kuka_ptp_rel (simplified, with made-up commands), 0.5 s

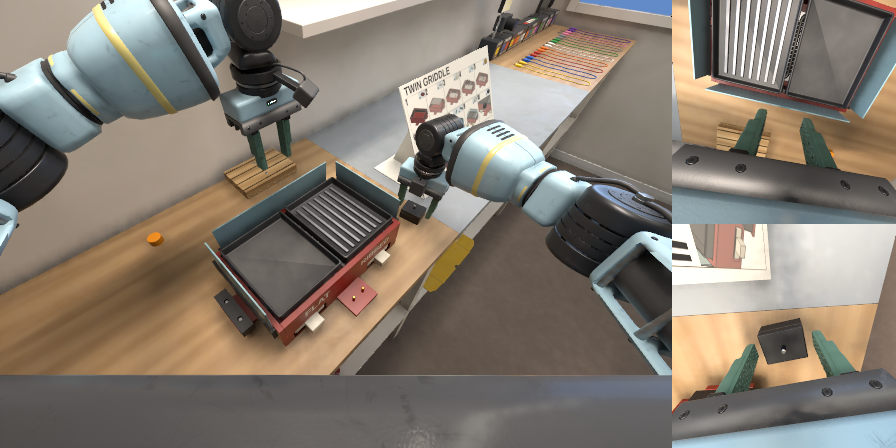R joints 89 20 -78 51 74 -84 -113, 622 -205 36, 1 1 -100, -59 -81 -1, 69. L joints 108 21 -78 78 89 -103 103, 545 112 252, 1 1 -100, -72 69 0, 44. Torso joints 481. Base. Head 0 50. Camera 137 0 548, 64 0 -77, 0 -100 0

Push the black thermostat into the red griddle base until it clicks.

R: PTP_REL {A1 -0.88, A2 -0.64, A3 -0.06, A4 -1.56, A5 -0.36, A6 1.11, A7 -0.87}
R: GRIP(29.5)
L: PTP_REL {A1 0.00, A2 -0.05, A3 -0.01, A4 -0.07, A5 -0.01, A6 0.00, A7 -0.01}
